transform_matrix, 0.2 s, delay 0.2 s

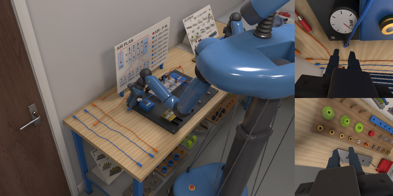R 694 -330 240, 34 -9 -94, 84 -42 34, 24. L 449 492 55, -10 50 -86, -98 -18 0, 24. Base. Camera -837 858 1279, 70 -26 -66, -34 -94 2
right matrix: 0.429 0.838 0.337 0.694 0.901 -0.424 -0.091 -0.330 0.067 0.343 -0.937 0.240; gripper: 0.024
left matrix: 0.157 -0.983 -0.097 0.449 -0.844 -0.185 0.504 0.492 -0.513 0.002 -0.858 0.055; gripper: 0.024
base: 0.000 0.000 0.000

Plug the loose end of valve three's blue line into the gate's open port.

right matrix: 0.429 0.838 0.337 0.694 0.901 -0.424 -0.091 -0.330 0.066 0.343 -0.937 0.240
left matrix: 0.150 -0.985 -0.090 0.444 -0.841 -0.175 0.512 0.506 -0.520 -0.002 -0.854 0.025
